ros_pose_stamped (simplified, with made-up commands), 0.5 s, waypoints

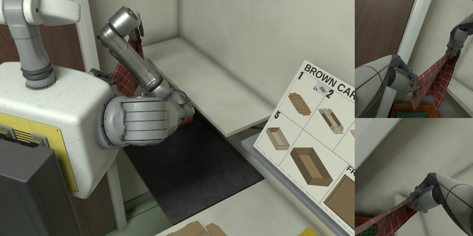R 652 59 498, 45 -3 -89, 81 44 40, 0, tips 17 41 135, 26 54 136, 6 52 136, -11 51 131. L 512 101 378, 84 -31 -44, -46 -84 -28, 0, tips 17 -42 135, 25 -53 135, 7 -53 137, -11 -52 132. Base. Camera -462 -523 1108, 72 27 -64, 34 -94 -1
right_pose: {position: {x: 0.6519, y: 0.0591, z: 0.4978}, orientation: {x: 0.517, y: 0.824, z: 0.111, w: 0.206}}
right_gripper: {position: 0.0000}
right_thumb: {thumb_x: 0.0168, thumb_y: 0.0405, thumb_z: 0.1353}
right_index: {index_x: 0.0258, index_y: 0.0539, index_z: 0.1357}
right_middle: {middle_x: 0.0064, middle_y: 0.0523, middle_z: 0.1359}
right_ring: {ring_x: -0.0113, ring_y: 0.0513, ring_z: 0.1311}
left_pose: {position: {x: 0.5120, y: 0.1010, z: 0.3776}, orientation: {x: 0.802, y: -0.282, z: 0.527, w: 0.008}}
left_gripper: {position: 0.0000}
left_thumb: {thumb_x: 0.0171, thumb_y: -0.0420, thumb_z: 0.1349}
left_index: {index_x: 0.0249, index_y: -0.0534, index_z: 0.1355}
left_middle: {middle_x: 0.0073, middle_y: -0.0529, middle_z: 0.1365}
left_ring: {ring_x: -0.0113, ring_y: -0.0515, ring_z: 0.1316}
base: {forward: 0.0000, left: 0.0000, turn_left: 0.000}

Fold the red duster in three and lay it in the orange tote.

right_pose: {position: {x: 0.6521, y: 0.0595, z: 0.4496}, orientation: {x: 0.517, y: 0.824, z: 0.111, w: 0.206}}
right_thumb: {thumb_x: 0.0187, thumb_y: 0.0588, thumb_z: 0.1289}
right_index: {index_x: 0.0225, index_y: 0.0429, index_z: 0.1312}
right_middle: {middle_x: 0.0057, middle_y: 0.0462, middle_z: 0.1326}
right_ring: {ring_x: -0.0113, ring_y: 0.0510, ring_z: 0.1308}
left_pose: {position: {x: 0.5121, y: 0.1011, z: 0.3293}, orientation: {x: 0.802, y: -0.282, z: 0.527, w: 0.008}}
left_thumb: {thumb_x: 0.0190, thumb_y: -0.0585, thumb_z: 0.1290}
left_index: {index_x: 0.0227, index_y: -0.0448, index_z: 0.1322}
left_middle: {middle_x: 0.0063, middle_y: -0.0469, middle_z: 0.1334}
left_ring: {ring_x: -0.0114, ring_y: -0.0514, ring_z: 0.1316}
